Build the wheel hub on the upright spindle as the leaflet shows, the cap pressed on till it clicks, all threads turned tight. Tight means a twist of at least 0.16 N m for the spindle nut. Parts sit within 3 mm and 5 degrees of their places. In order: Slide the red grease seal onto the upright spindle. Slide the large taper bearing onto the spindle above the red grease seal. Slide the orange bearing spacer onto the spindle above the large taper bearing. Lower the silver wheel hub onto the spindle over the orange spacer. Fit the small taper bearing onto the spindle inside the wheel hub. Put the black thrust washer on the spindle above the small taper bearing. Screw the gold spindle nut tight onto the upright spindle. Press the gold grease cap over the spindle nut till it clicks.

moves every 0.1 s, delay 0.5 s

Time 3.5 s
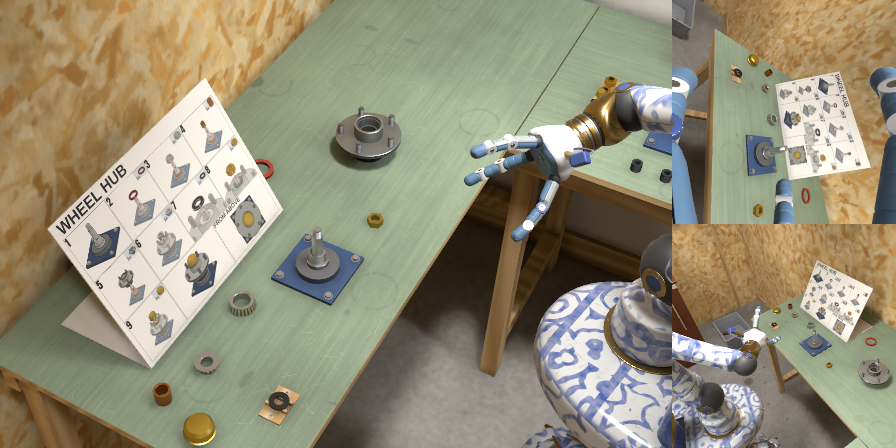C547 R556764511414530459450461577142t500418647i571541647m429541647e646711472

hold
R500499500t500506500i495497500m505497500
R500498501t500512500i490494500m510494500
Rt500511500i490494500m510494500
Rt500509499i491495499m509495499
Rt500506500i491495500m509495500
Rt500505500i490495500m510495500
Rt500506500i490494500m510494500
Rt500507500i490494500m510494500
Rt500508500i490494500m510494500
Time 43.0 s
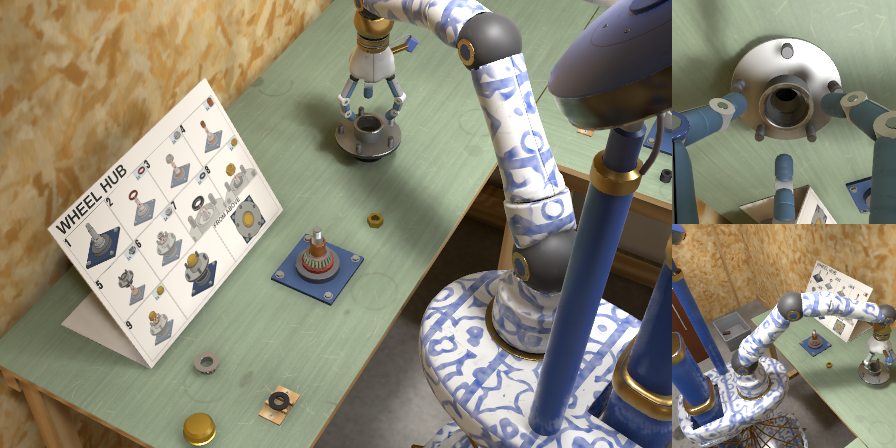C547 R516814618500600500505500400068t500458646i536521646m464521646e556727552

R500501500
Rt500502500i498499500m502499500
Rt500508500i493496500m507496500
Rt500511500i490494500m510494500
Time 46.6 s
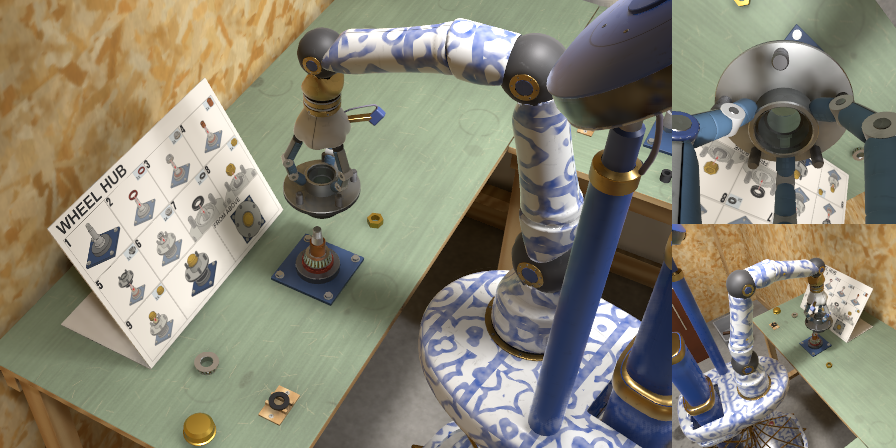C547 R493790544501600500466501406050t500467645i528515646m471519646e565708512

hold
R501502500
R501510500501500500500
R501519500
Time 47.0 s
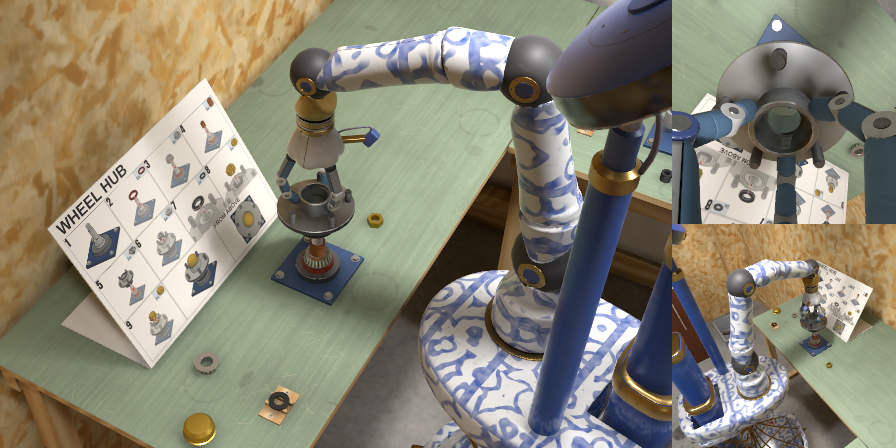C547 R491793539501600500461500408050t500467645i528515646m471519646e564708511

R501526500
R501530500
R501529500
R501524499
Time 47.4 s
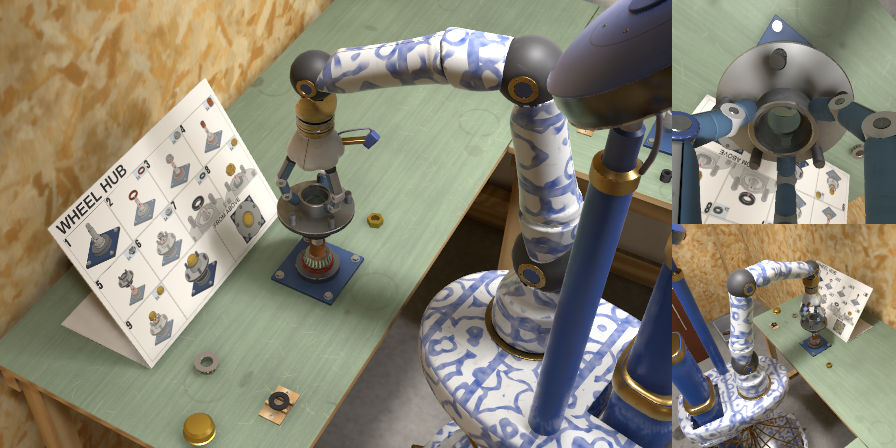C547 R491795539501600500461501408050t500467646i528515646m471519646e563708511

R501519500
R501512500
R501506500
hold
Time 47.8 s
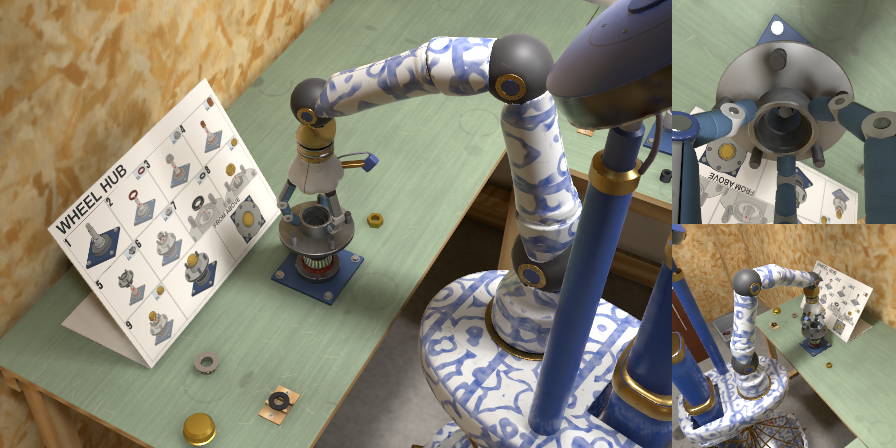C547 R491809539501600501461501408050t500467646i528515646m471519646e560709514

hold
R500503500t500522491i471485485m529481485
Rt500508498i489494497m510493497
Rt500499500i500500501m499500500
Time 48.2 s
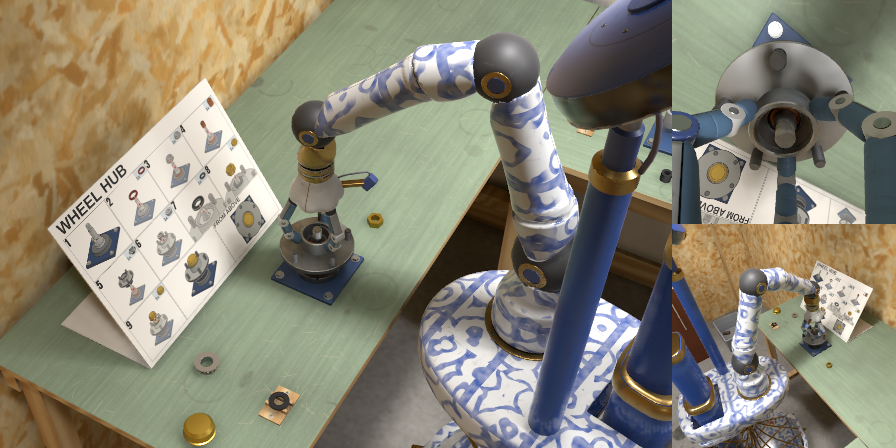C547 R491818539501600501461501408050t500467645i529515646m472520646e555711517

Rt500499500i500501500m499500500
R501502500t500498500i500501500m498500500
Rt500498500i501501499m498500500
Rt500496500i504502499m496501500
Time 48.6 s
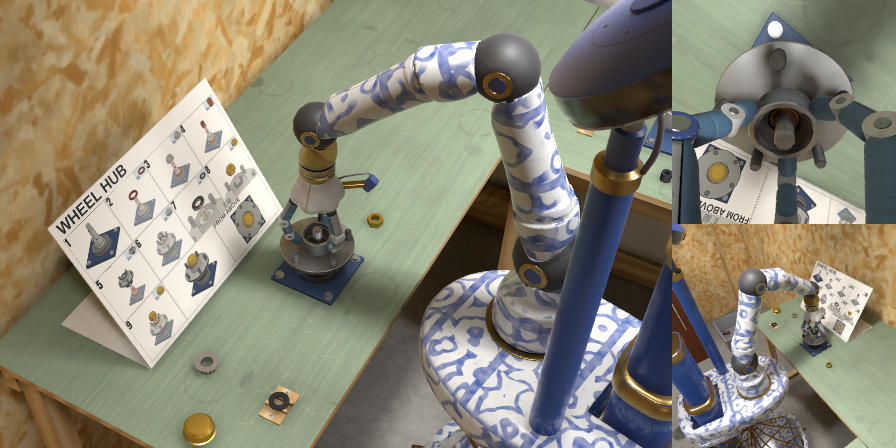C547 R491818539501600501461501408050t500468645i529515646m472520646e555711517

R500500500t500495501i505504500m495501500
R500497500t500501501i499501501m500497500
R500485500501500501500t500507499i489496498m509492498
R498471497501500502500t500501500i499500500m501498500
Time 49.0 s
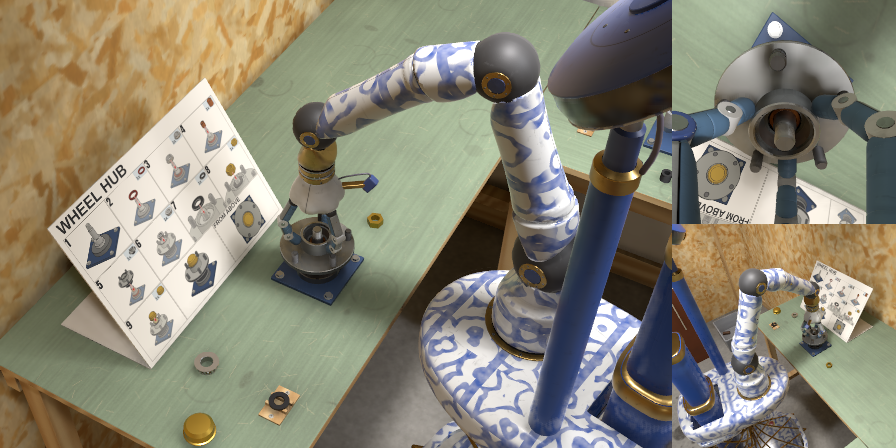C547 R491819539501600501461501408056t500465645i531516646m469521646e555711517

R486466487501499504500t500503499i495498499m504497499
R473470477502498507500t500498501i503501501m498501501
R465481468502498510500
R463492463502498513500t500499501i502501501
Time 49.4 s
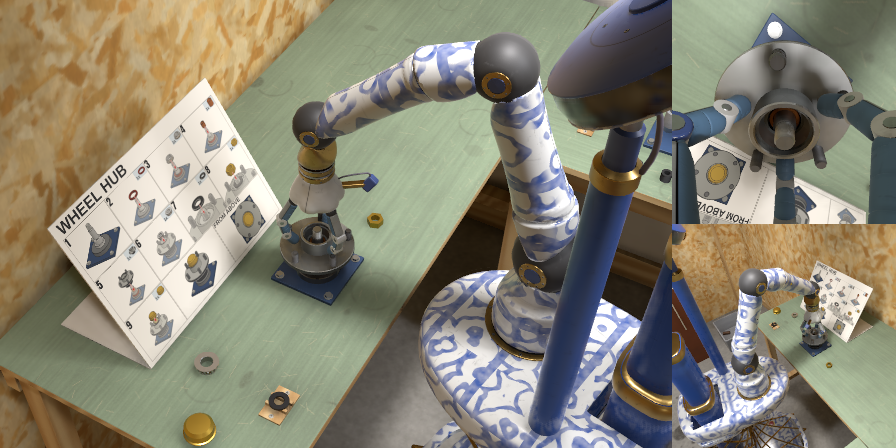C547 R491818539501600501461501408063t500461646i535519646m466521646e555711517

R462502461501498516500
R464508459500498518500
R466512459499497518500
R468516458498497515500
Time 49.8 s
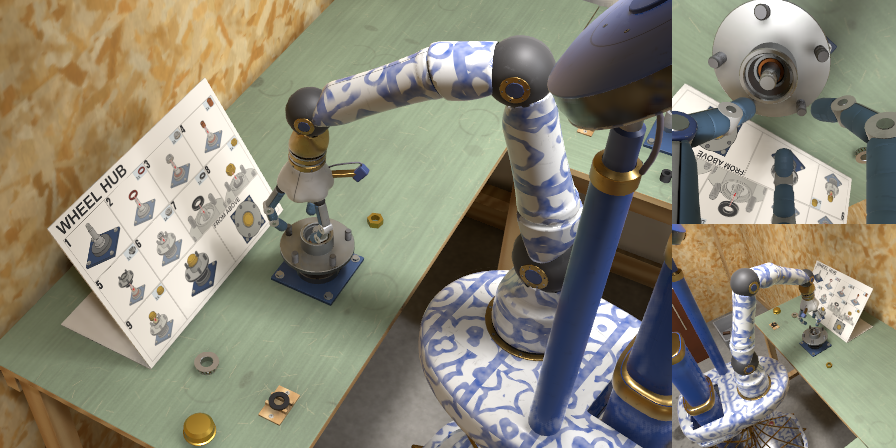C547 R483805532493600504462501407054t500465646i530517646m470517646e560709512

R469520458497497503500
R469523458496498490500
R470528459497498483500
R474531462499497481500
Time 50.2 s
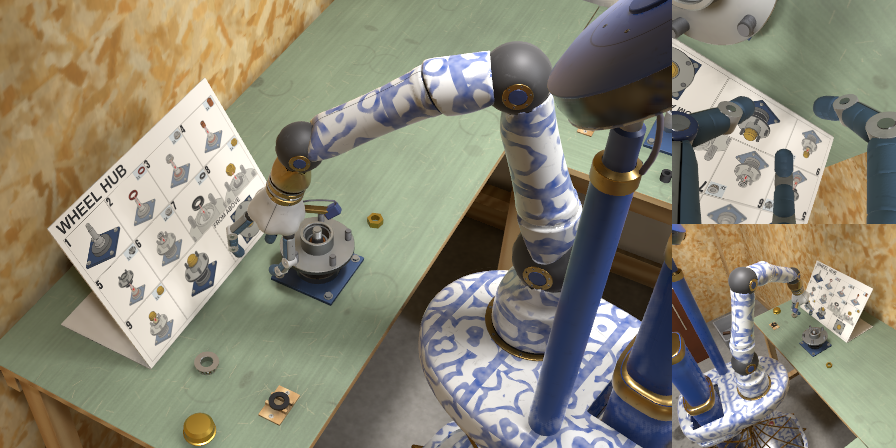C547 R467806515470595505466494406056t500464647i531518647m469518646e558709509

R482530470500497481500
R488528479501498482500
R493517489500499489500
hold
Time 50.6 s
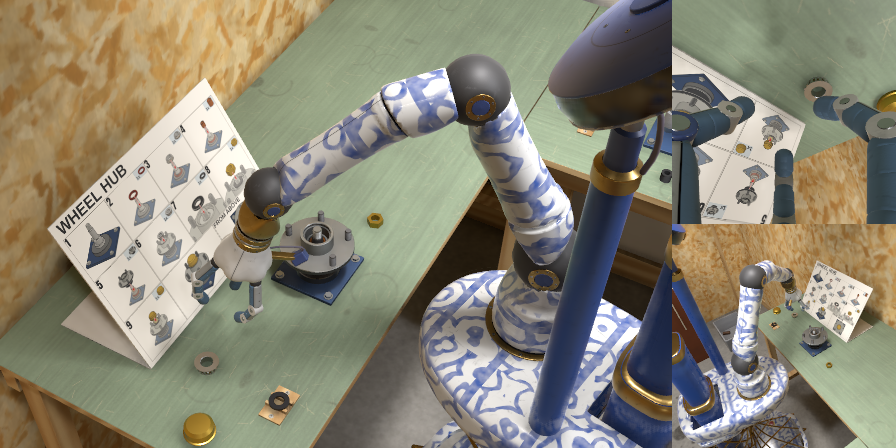C547 R455813499469595500469490405056t500464647i531518647m469518646e545714509

hold
R501499500500500501500
R500501500
R499505502
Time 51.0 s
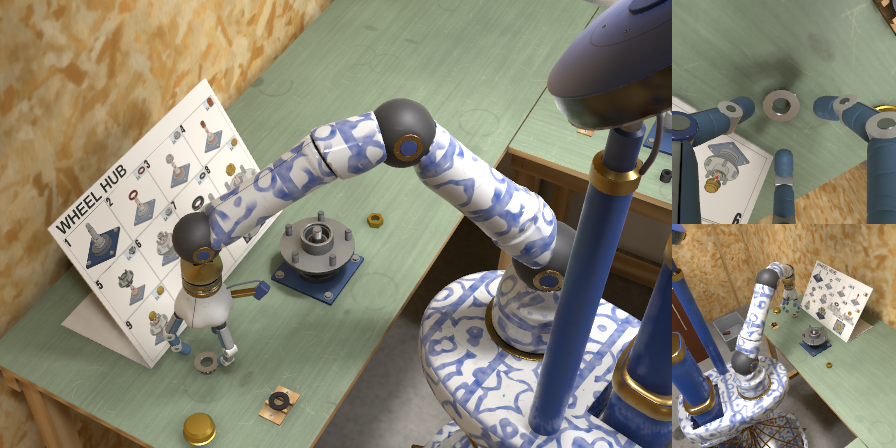C547 R447827485500600500471500404056t500464647i531518647m469518646e521731506

R497510504
R497518504
R498522503
R499518502
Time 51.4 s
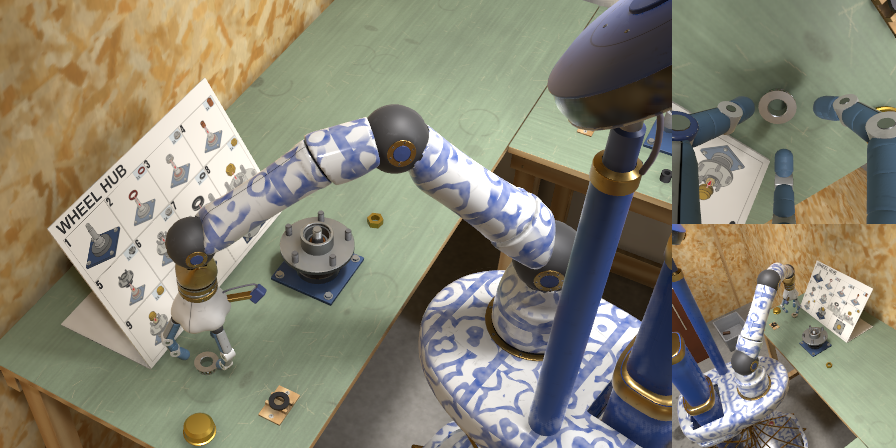C547 R447828485500600500471500404056t500464647i531518647m469518646e518733505

R500512501
R500506500
hold
hold
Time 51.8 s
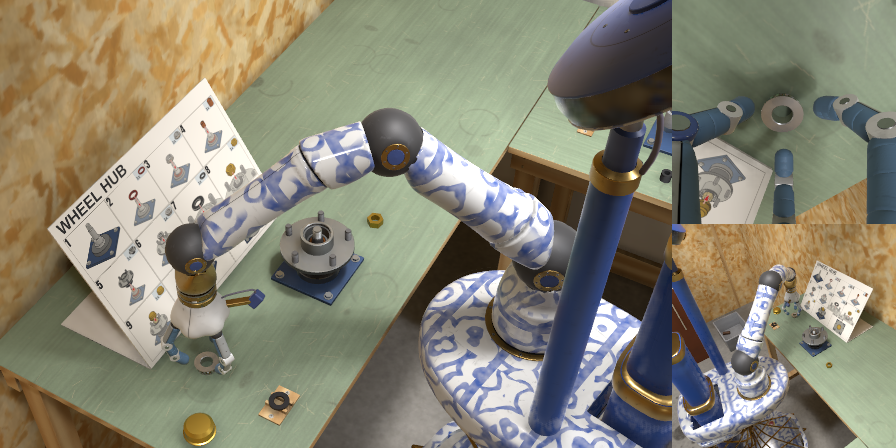C547 R446834486500600500471500404056t500464647i531518647m469518646e517735506

Rt500503500i498499500m502499500
Rt500508500i493496500m507496500
Rt500512500i490494500m510494500
Rt500501500i498499500m501499500
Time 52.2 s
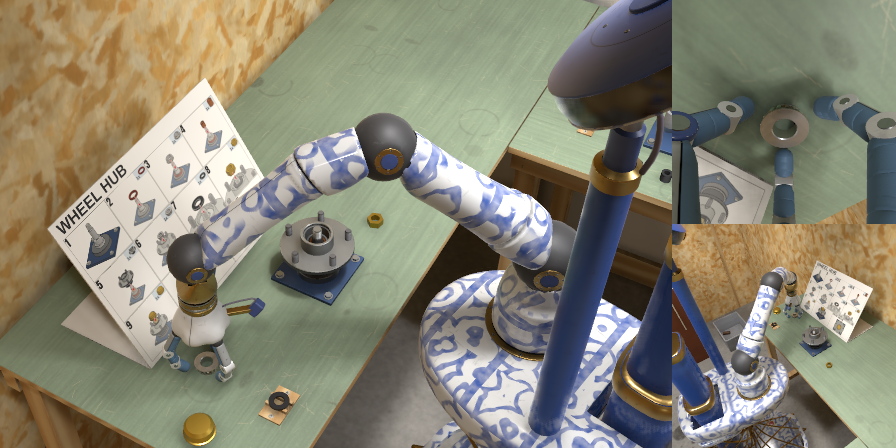C547 R445838486500600500471500404056t500464647i531518647m469518646e515738506

Rt500505498i494496498m506497498
Rt500505498i493496497m507496497
Rt500507499
Rt500505499
Ri494497498
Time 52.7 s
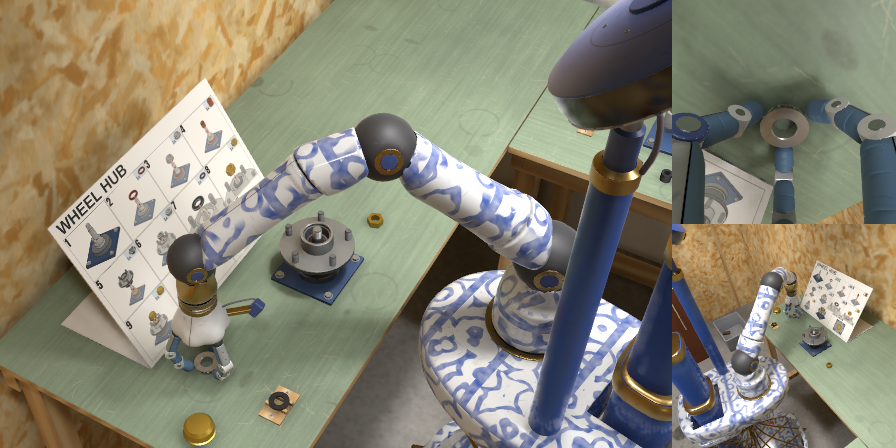C547 R445838486500600500471500404039t500473647i524514647m476514647e515738506

hold
hold
R502490501500500503500
R504480504500499508500
R511470514499499513500
